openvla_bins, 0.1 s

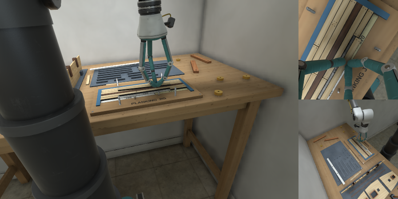R 23 -54 504, 10 83 55, 22 52 -83, 2, tips 0 -13 198, 4 3 199, -5 3 199. Base. Camera 1070, -6 -87 -49

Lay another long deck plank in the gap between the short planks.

128 132 130 129 128 128 8 128 128 128 128 128 128 128 128 128 128 128 128
